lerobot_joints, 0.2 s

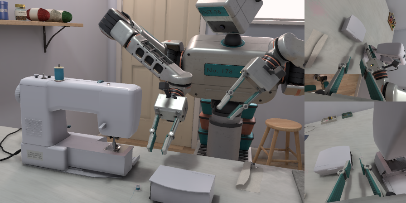R joints 144 27 -130 124 -158 80 93, 693 -171 108, 78 -6 -62, -6 -100 2, 32. L joints 111 37 -70 124 -124 81 -103, 574 16 213, 37 -58 -73, 7 -76 64, 34. Torso joints 138. Camera 1520 37 452, -94 -26 -24, -28 96 4
{"right_j1.pos": 143.6, "right_j2.pos": 26.6, "right_j3.pos": -130.3, "right_j4.pos": 123.7, "right_j5.pos": -157.6, "right_j6.pos": 79.5, "right_j7.pos": 93.0, "right_grip.pos": 23, "left_j1.pos": 110.9, "left_j2.pos": 37.5, "left_j3.pos": -70.0, "left_j4.pos": 123.6, "left_j5.pos": -124.4, "left_j6.pos": 81.3, "left_j7.pos": -102.7, "left_grip.pos": 24, "t1.pos": 138.0}

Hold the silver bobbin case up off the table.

{"right_j1.pos": 146.8, "right_j2.pos": 33.6, "right_j3.pos": -127.9, "right_j4.pos": 126.5, "right_j5.pos": -145.8, "right_j6.pos": 63.3, "right_j7.pos": 79.0, "right_grip.pos": 23, "left_j1.pos": 121.6, "left_j2.pos": 36.9, "left_j3.pos": -72.6, "left_j4.pos": 129.0, "left_j5.pos": -128.6, "left_j6.pos": 88.1, "left_j7.pos": -106.1, "left_grip.pos": 24, "t1.pos": 137.2}
